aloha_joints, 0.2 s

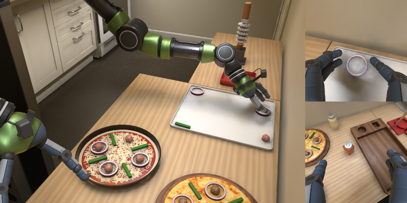R joints 43 9 137 50 -111 87, 472 -453 1027, 58 -35 -74, -42 -90 10, 126, tips 0 -75 146, 12 74 147, -12 74 147. L joints 4 40 49 42 -51 58, 867 245 842, 72 21 -66, 17 -98 -13, 60, tips 0 39 146, 12 -38 146, -12 -38 147. Torso joints 561. Base. Camera 741 -688 1439, -26 78 -57, 95 32 0
[0.076, 0.706, 0.850, 0.729, -0.885, 1.016, 0.48, 0.000, 0.039, 0.146, 0.012, -0.038, 0.146, -0.012, -0.038, 0.147, 0.758, 0.150, 2.395, 0.874, -1.929, 1.522, 1.00, 0.000, -0.075, 0.146, 0.012, 0.074, 0.147, -0.012, 0.074, 0.147, 0.561, 0.000, 0.000, 0.000]

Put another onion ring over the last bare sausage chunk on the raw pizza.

[0.077, 0.716, 0.784, 0.762, -0.844, 0.965, 0.48, 0.000, 0.039, 0.146, 0.012, -0.038, 0.146, -0.012, -0.038, 0.147, 0.758, 0.150, 2.395, 0.874, -1.929, 1.522, 1.00, 0.000, -0.075, 0.146, 0.012, 0.074, 0.147, -0.012, 0.074, 0.147, 0.561, 0.000, 0.000, 0.000]
